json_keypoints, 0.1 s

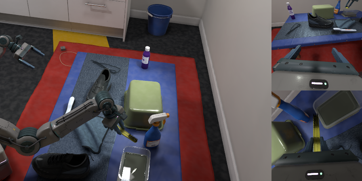R 704 -631 124, 31 -25 -92, -93 -29 -24, 23. L 622 73 128, 54 -70 -46, -82 -57 -9, 110. Camera 144 -1233 1132, 53 51 -67, 75 -65 10
{"right": {"points": [666.9, -601.6, 234.0, 724.2, -625.1, 129.0, 684.4, -637.7, 118.9]}, "left": {"points": [556.9, 157.1, 183.3, 569.0, 35.9, 121.7, 675.1, 110.1, 133.7]}}

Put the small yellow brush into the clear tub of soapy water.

{"right": {"points": [656.7, -644.1, 238.5, 701.2, -673.9, 130.7, 682.1, -675.8, 125.2]}, "left": {"points": [557.0, 157.1, 183.4, 569.0, 35.9, 121.7, 675.1, 110.2, 133.7]}}
